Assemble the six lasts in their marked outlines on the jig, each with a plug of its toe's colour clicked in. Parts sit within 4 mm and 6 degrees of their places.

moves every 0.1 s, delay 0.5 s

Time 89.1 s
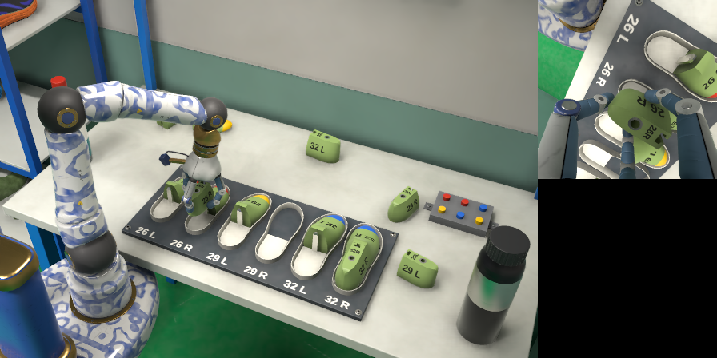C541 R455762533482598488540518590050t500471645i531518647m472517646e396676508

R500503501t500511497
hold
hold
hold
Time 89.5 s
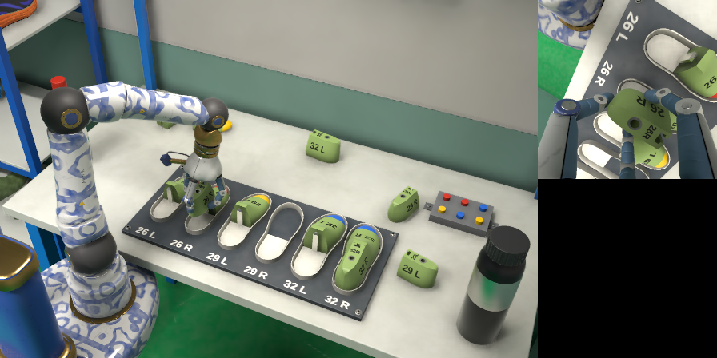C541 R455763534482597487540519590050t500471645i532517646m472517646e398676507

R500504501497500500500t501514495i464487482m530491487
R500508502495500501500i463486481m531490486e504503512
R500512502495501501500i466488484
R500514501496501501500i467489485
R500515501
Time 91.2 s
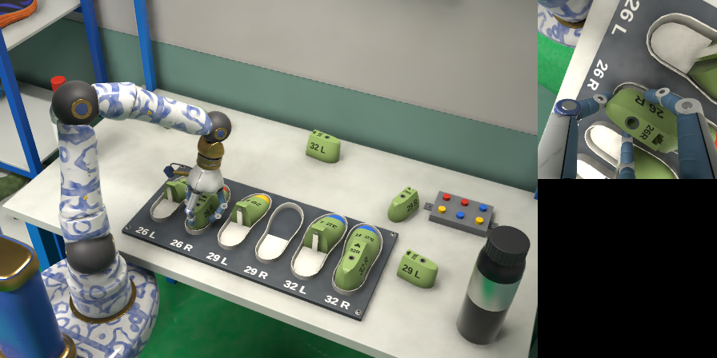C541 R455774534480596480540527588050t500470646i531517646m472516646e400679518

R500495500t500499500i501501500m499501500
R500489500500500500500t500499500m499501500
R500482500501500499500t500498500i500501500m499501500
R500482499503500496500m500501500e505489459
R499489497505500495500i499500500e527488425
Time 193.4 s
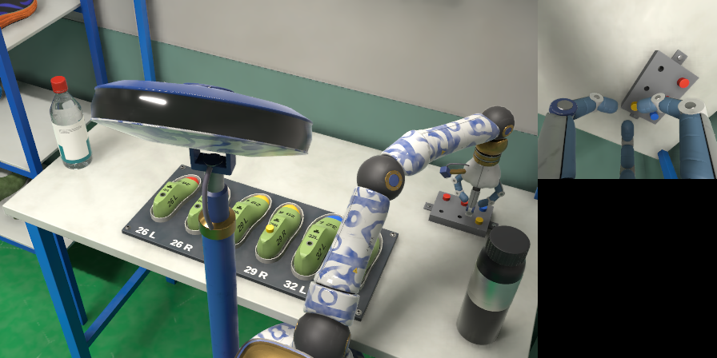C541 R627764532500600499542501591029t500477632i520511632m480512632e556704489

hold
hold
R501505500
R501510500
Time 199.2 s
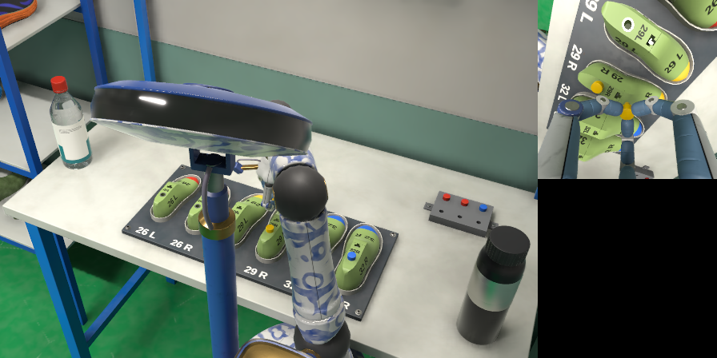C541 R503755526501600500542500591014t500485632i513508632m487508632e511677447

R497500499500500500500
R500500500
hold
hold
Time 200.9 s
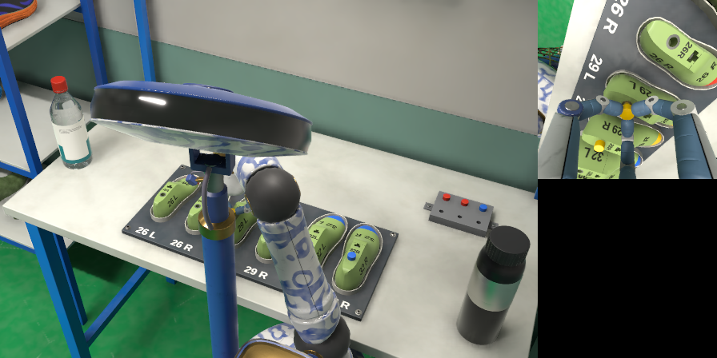C541 R476764524500600500542500591014t500485632i513508632m487508632e501680450

R500503500t500511492i484492488m517491487
R500505500t500514490i481490485m520489483
R500506500
Ri481490485
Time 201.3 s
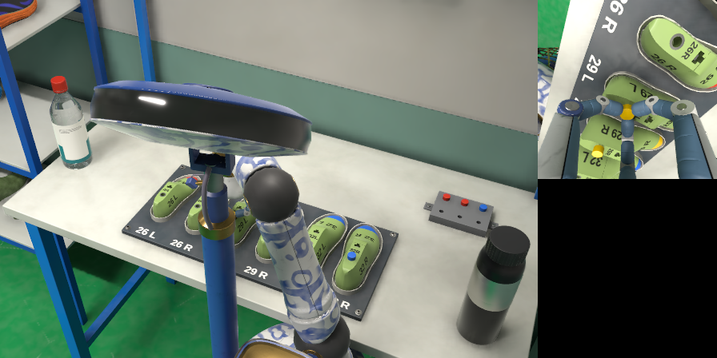C541 R476766524500600500542500591014t500485632i512508632m487508632e500680450

hold
R500505500
hold
Rt500511493i485492489m516491488
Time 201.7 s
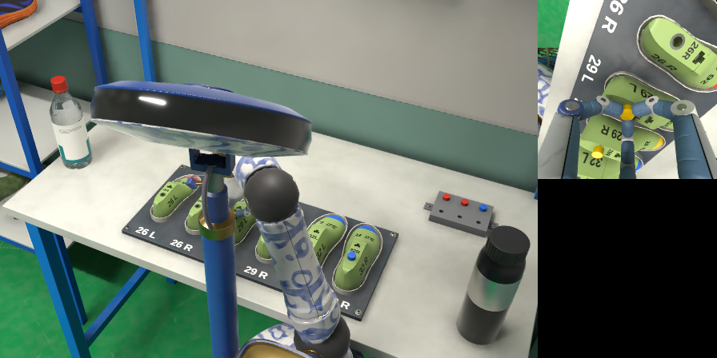C541 R476766524500600500542500591014t500485631i512508631m487508632e500680450

R500502500t500504498i494497497m506497497
R500498500t500499500i500500501m500500501
Rt500498500i501501500m499501500
Rt500498500i502501500m499501500
Rt500498499i502501499m498501499
Rt500497499i503502499m497501499
Rt500498500i502501500
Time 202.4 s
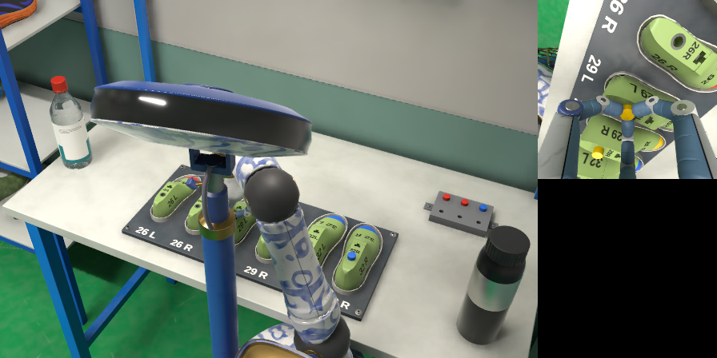C541 R476766524500600500542500591014t500485631i512508631m487508632e500680450

R501498500t500498501i502501501m498501501
R503493501i502500501
R507488502t500497501i503501501m497501501e502498498
R517488504e505498498
R529490507i502501500m498501500
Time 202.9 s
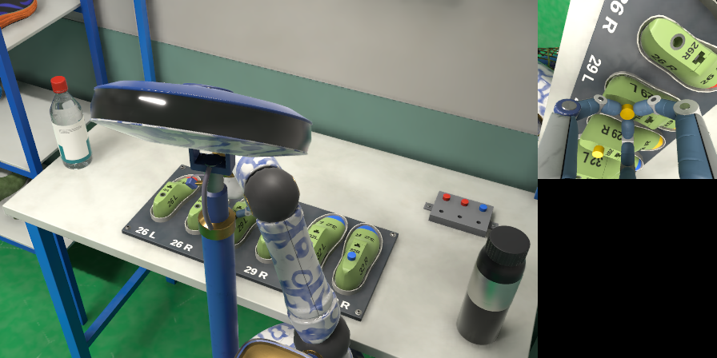C541 R476766524500600500542500591020t500482631i515510631m484510632e500680450

R544495511
R555498513
R561500514i501500500
R562500514
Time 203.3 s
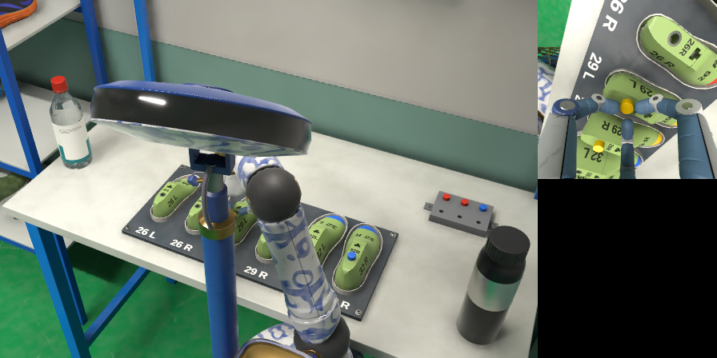C541 R478763524500600500542500591025t500479632i517510632m482511632e501680449

R563500515
R563500515
R563500515e503506523
R563499515501500500500e504509526
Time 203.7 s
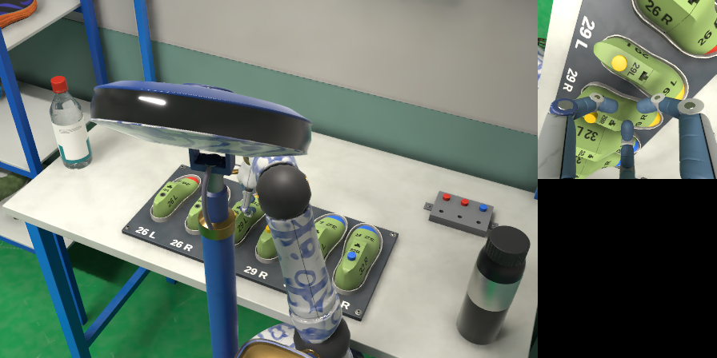C541 R495760529500600500542500591029t500478632i519511632m480511633e506679451

R563499515e507511530
R564500515
R563500516
R563500516
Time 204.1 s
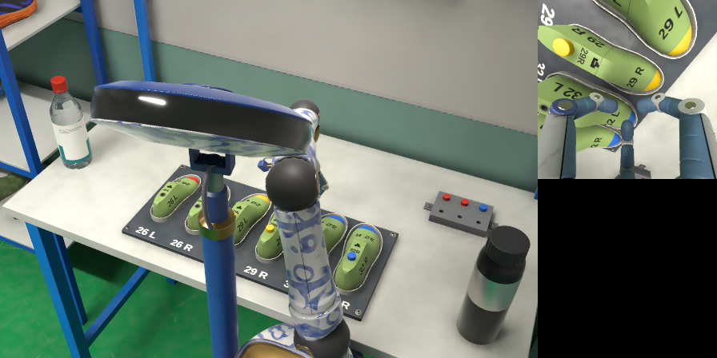C541 R521761535500600499542501591029t500477632i520511632m480511633e510680457

R563500515
R563500515
R563500515
R563500515
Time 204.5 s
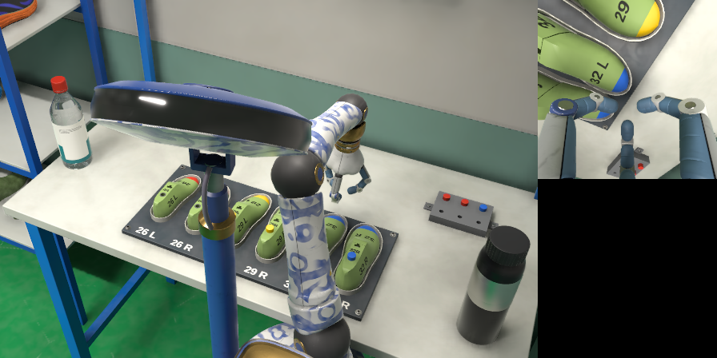C541 R544760541499600500542500591029t500477632i520511632m480511633e513684469

R563502516
R562505516
R557515514
R548523512
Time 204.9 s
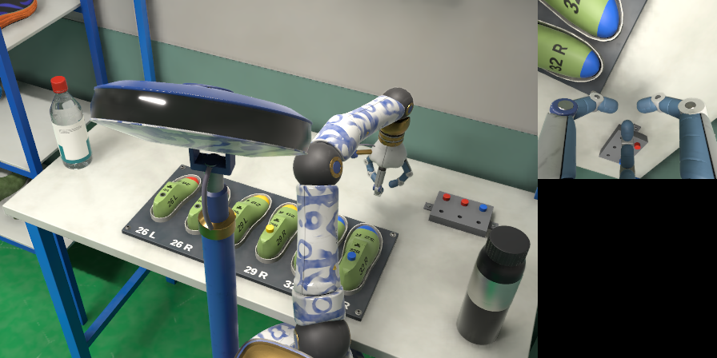C541 R571760547500600499542501591029t500477632i520511632m480511633e525693484

R534523509
R520517506
R509508504
hold
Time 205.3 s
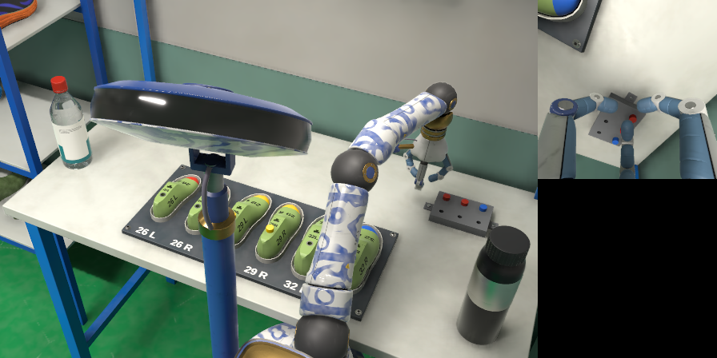C541 R601761555500600499542501591029t500477632i520511632m480511633e547707495

hold
hold
hold
hold
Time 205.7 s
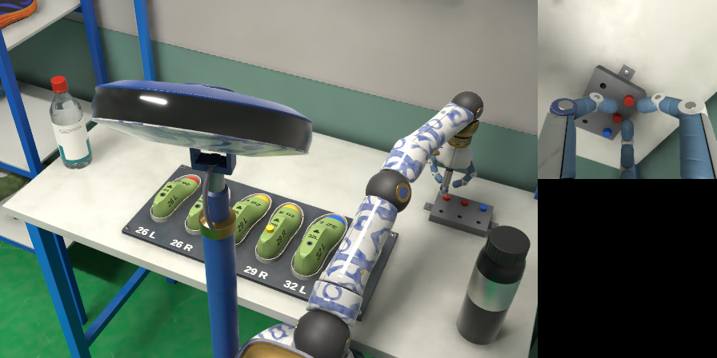C541 R617770558500600500542501591029t500477632i520511632m480511633e564723498

R500504500
R501509500
R502514501
R502516501
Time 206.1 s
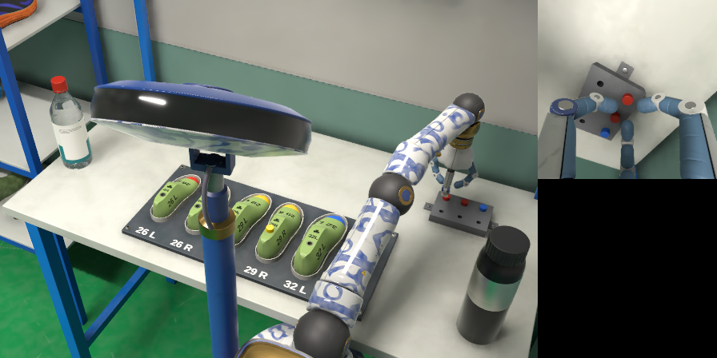C541 R617771559500600500542500591029t500477632i520511632m480511633e565724498

R501515501
R500513500
R500509499
R500505500
R500502500
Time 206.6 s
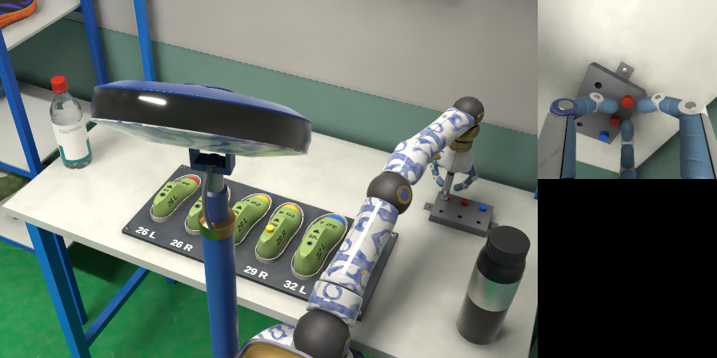C541 R618774559500600500542500591029t500477632i520511632m480511633e564724498

hold
hold
Rt500503500i498499500m502499500
Rt500505500i496498500m504498500
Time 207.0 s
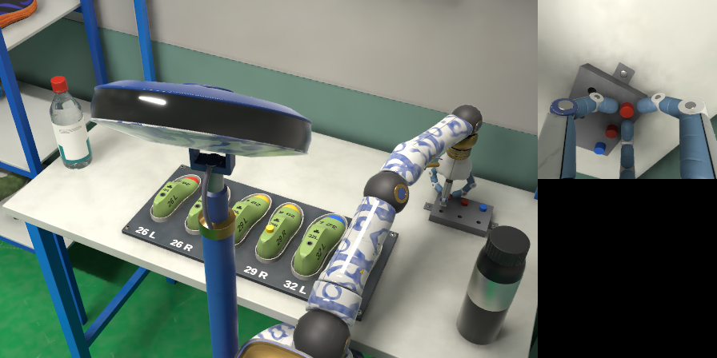C541 R618780559500600500542500591029t500477632i520511632m480511633e563724499

hold
Rt500504500i496498500m504497500
Rt500503500i496498500m504497500
Rt500503500i496498500m504497500
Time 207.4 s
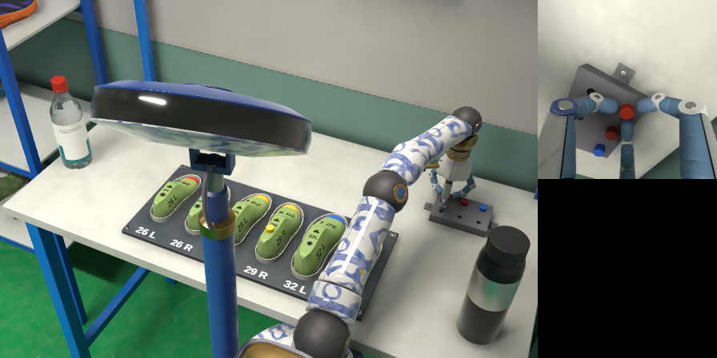C541 R618780559500600500542500591029t500477632i520511632m480511633e562724499

Rt500503500i496498500m504498500
Rt500500499i499499499m502499499
Rt500502498i496497497m505497496
Rt500505496i492496494m508495493
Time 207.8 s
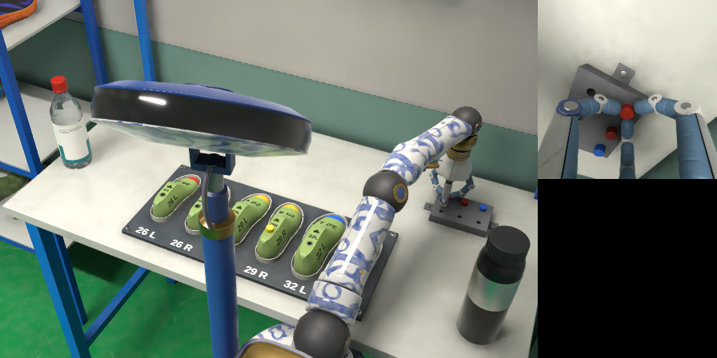C541 R618780559500600500542500591021t500482632i516509632m484509633e562724499

Rt500506496i491496494m509495493
Rt500505498i493497496m507496496
Rt500503498i495498497m505497497
hold
Rt500503498i495497497
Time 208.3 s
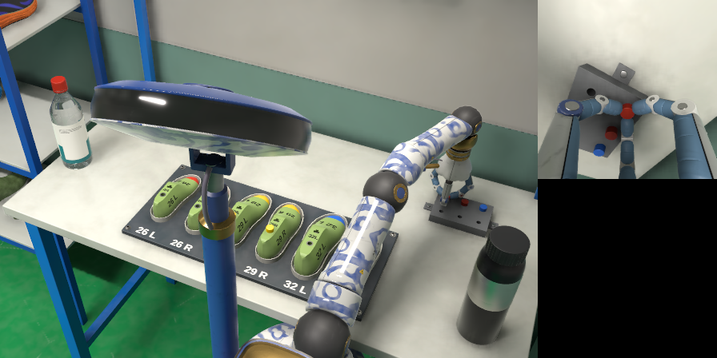C541 R618780559500600500542500591016t500484632i514508633m487508633e562724499

R500499500
R500493500
R499484500
R496470499
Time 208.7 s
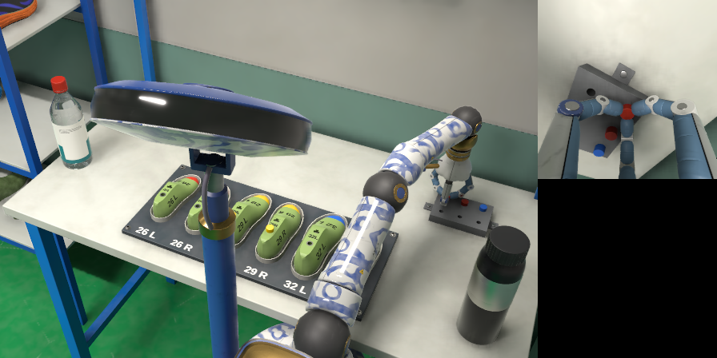C541 R618780559500600500542500591014t500485632i513507632m487507632e562724499

R489459498501500499500
R476456496e479474498
R461460495499500500500
R448474494
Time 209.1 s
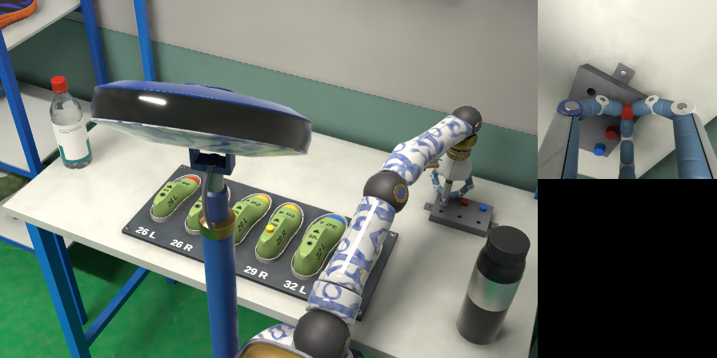C541 R618779559500600500542500591014t500484632i513507632m487507632e563724499

R439487491t500504498i494497496m507497496
R434495490t500505497i493496495m508496495
R434498490i492496495
R435500491
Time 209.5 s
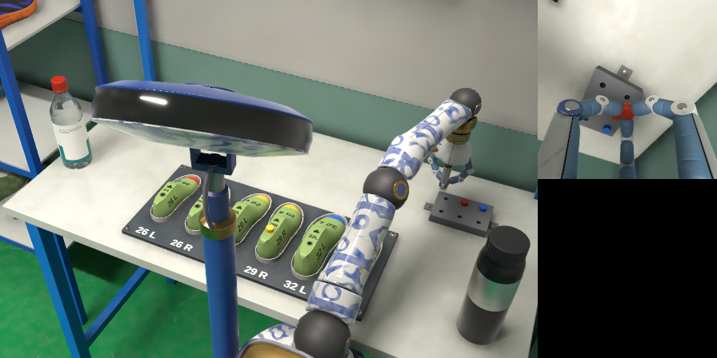C541 R615767558501600501542498591014t500484632i513507632m487507632e560718497

R434500491e459478475
R434500491e463482475
R435500491e469485474
R434500491e473487473
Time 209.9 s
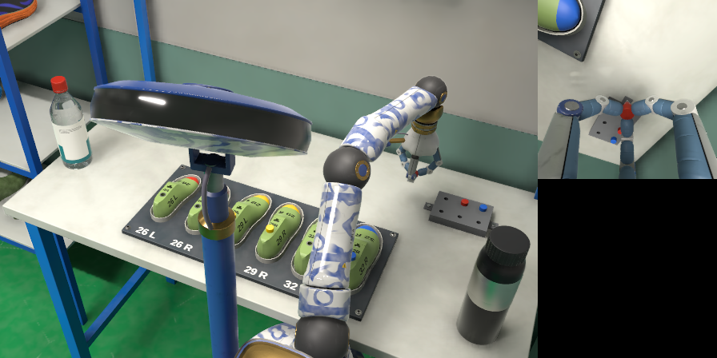C541 R589757555501600501542499591014t500485632i513507632m487507632e536701492

R434500491e477489474
R434500491e480491476
R435499491t500504498i494497496m506496496e482493479
R435499491i493496495m507496495e483495481
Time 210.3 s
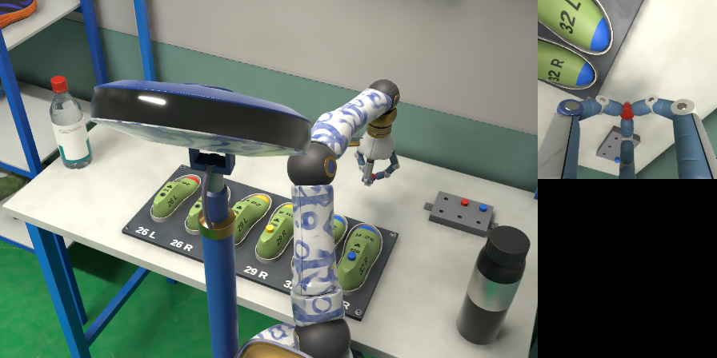C541 R561757551501600500542499591014t500485631i513507632m487507632e518691481

R434500491i494497496m506496496e484497484
R435500491t500503499i495498497m505497497e484500487
R435500492e483502490
R434500492t500503498e481504492
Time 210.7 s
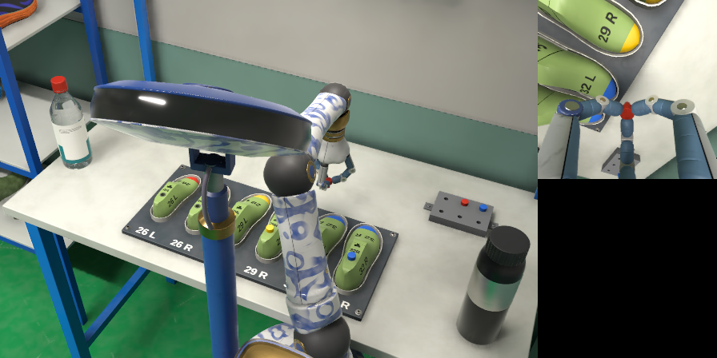C541 R533757547501600500542499591014t500485631i513507632m487507632e508685470

R434500491t500504497i494497496m506497496e479506494
R435500491i495497497
R435500491i494496496m507497496
R441500492i495497497m506497497
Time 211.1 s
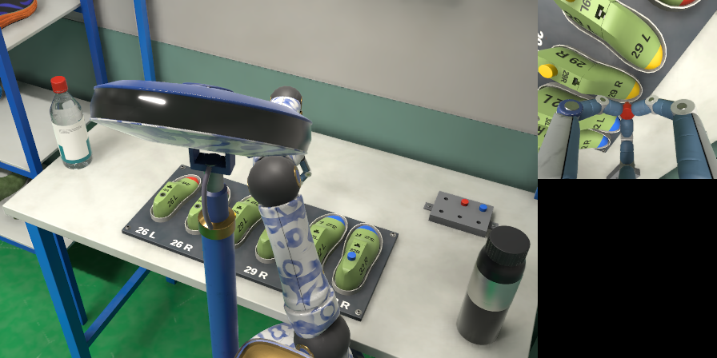C541 R509757543501600500542499591014t500484632i513507632m487507632e501684462

R449500494t500504498i494497496m506496496
R464499496t500505497i493496495m507496495
R478500497i492496495
R491500498t500504498i494497496m507496496
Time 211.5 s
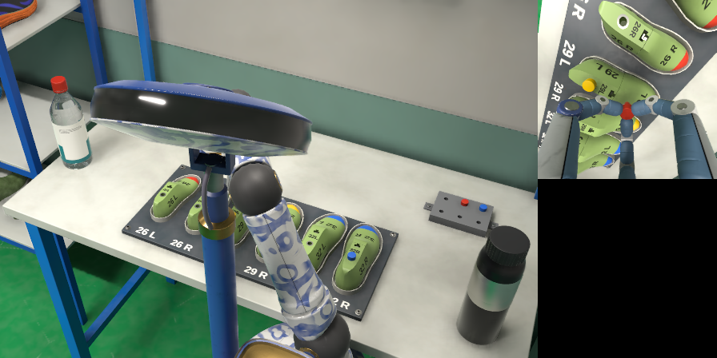C541 R478757539501600500542499591014t500484632i513507632m487507632e492687459

Rt500503499i495498497m505497497
hold
hold
hold
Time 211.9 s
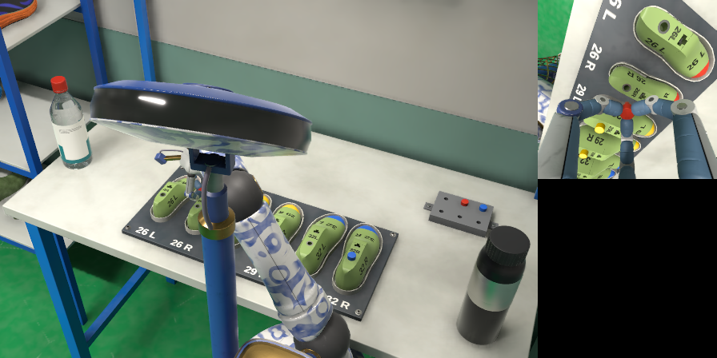C541 R457757536501600500542500591014t500484631i513507632m487507632e484691460

R501509500
R501518500
R500518500
R500511500
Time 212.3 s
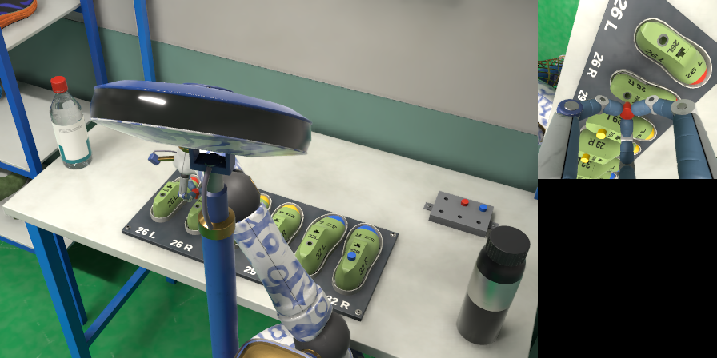C541 R454757536500600500542500591014t500484632i513507632m487507632e483692460

R500508500
R500508500e495503499
R500508500
R500507500
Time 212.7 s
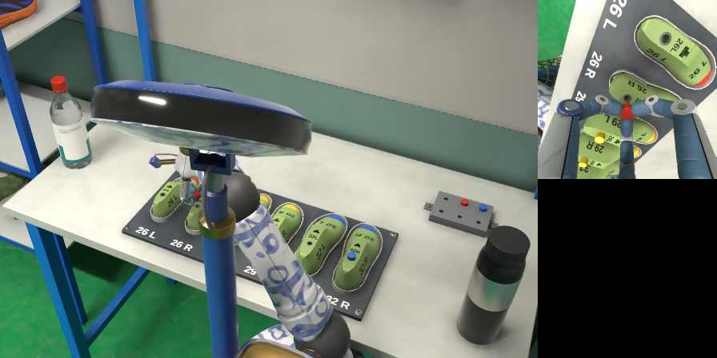C541 R454761536500600500542500591014t500484632i513507632m487507632e483692460

R501504500
hold
R500500500
hold
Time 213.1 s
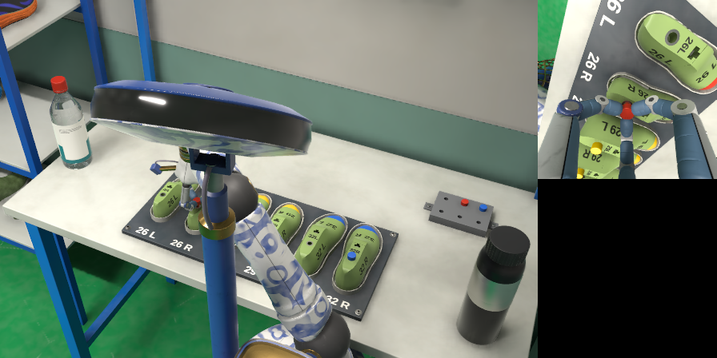C541 R454765536500600500542500591014t500484632i513507632m487507632e482693460

Rt500505497i494496497m507497496
R500502500t500509495i490493493m512494492
R500503500t500511493i487492490m514492490
R500505500t500511493i486492489m515491489
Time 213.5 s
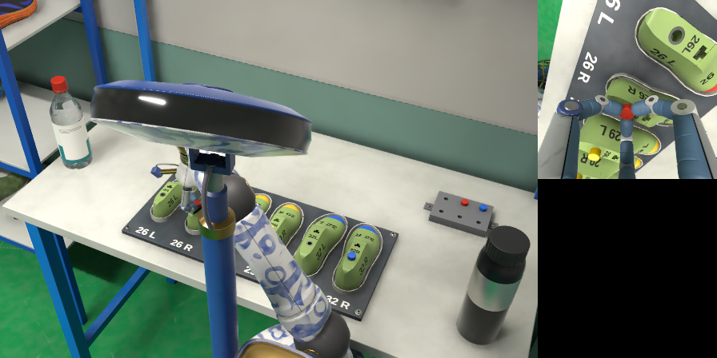C541 R454767536500600500542500591014t500484632i513507632m487507632e481693460

R500506500t500512492i484490487m516490487
R500506500t500514491i482489486m518489485
Rt500514490i481489484m519489484
hold
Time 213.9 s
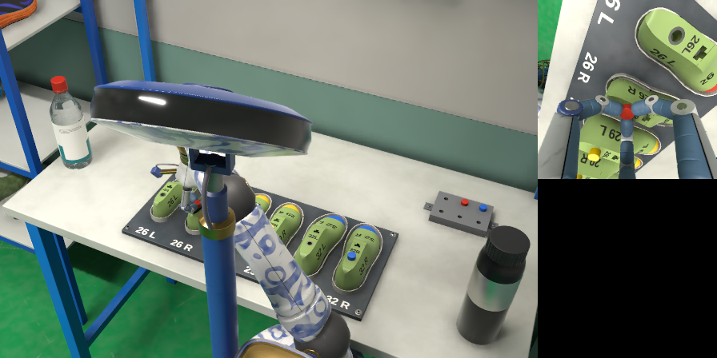C541 R454768536500600500542500591014t500485632i513507632m487507632e481693460

hold
R500502500t500507495i489494493m511494493
R500499500t500500501i499500500m501500500
R500498500t500499500i501500500m499500500
Rt500498500i502501500m499501500
Rt500498499m498501499
Rt500497499i502501499m498501499
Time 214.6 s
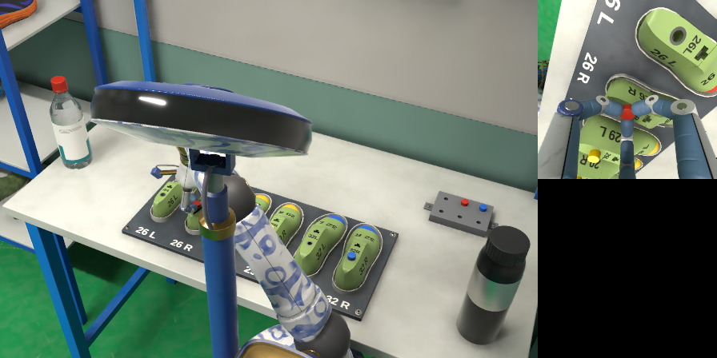C541 R454768536500600500542500591014t500485631i513507631m487507631e481693460

Ri502501500m498501500
R501498500t500498500i502502500m498502500
R504493501t500499501i502502501m498502501
R510488501t500497501i503502501m497502501
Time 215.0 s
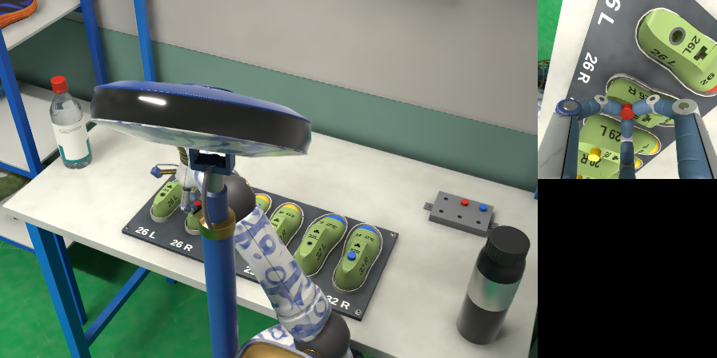C541 R454768536500600500542500591018t500483632i515508632m486508632e481693460

R523487502t500497501i503502501m497502501
R537490503
R550494505
R559498505500500499500
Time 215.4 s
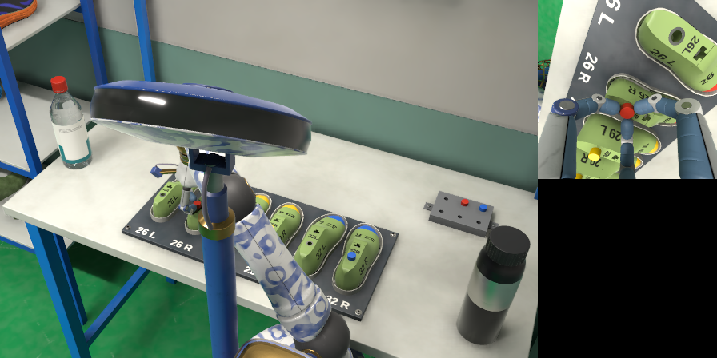C541 R454767536500600500542500591023t500480631i517509632m483509632e481693460

R564500505e521489499
R565500505e520491500
R564500506e520493503
R565499507501500499500e520495505
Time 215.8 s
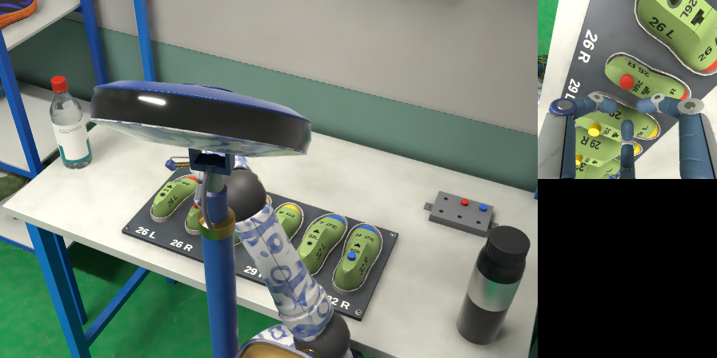C541 R465762537500600500542500591029t500477632i520511632m481511633e486690459

R564499506e518497507
R564500506e516499510
R564500506e515501513
R564500506e515503516
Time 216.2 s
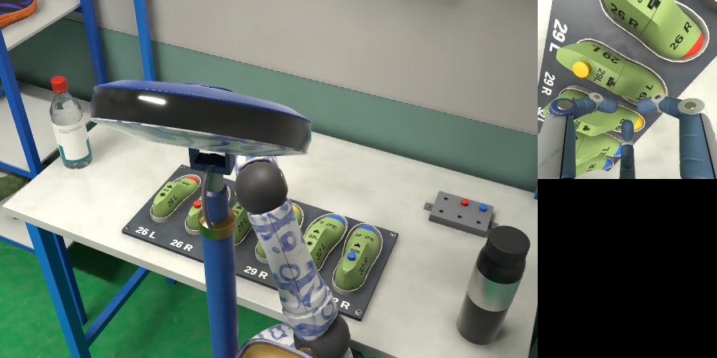C541 R489762539501600500542499591030t500477632i520511632m480511633e496685459

R565500506501500499500e516505518
R565500506e517506521
R564499506e518508523
R565499506e521511525
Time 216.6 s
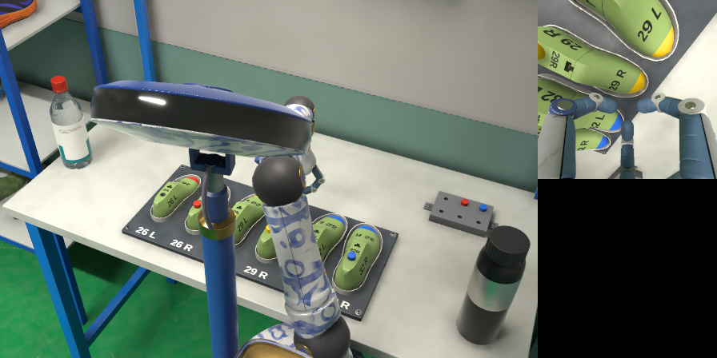C541 R519762542501600501542499591030t500477632i520511632m480511633e504683462

R564500506
R564500506501500499500
R564500507
R564500506
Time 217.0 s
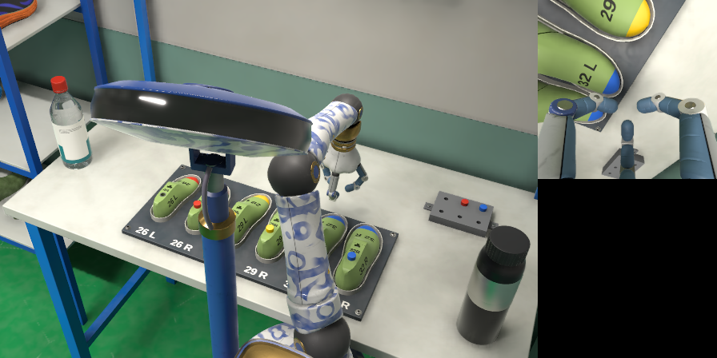C541 R543762545501600502542498591030t500477632i520511632m480511633e511685470

R565500506501500499500
R564500506
R564501506
R564504507501500499500
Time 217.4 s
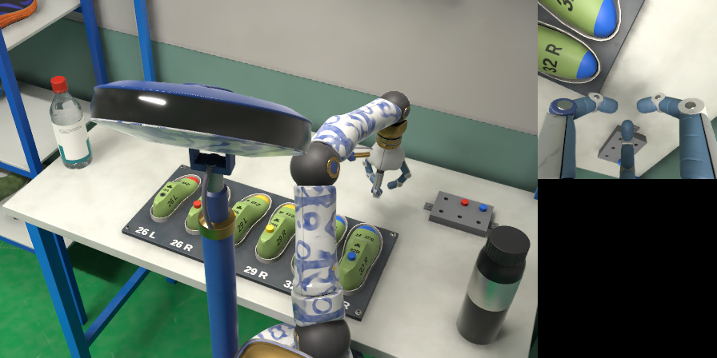C541 R574762548502600502542498591030t500477632i520511632m480512633e522691481

R558512506
R549519505
R535520504
R521516503
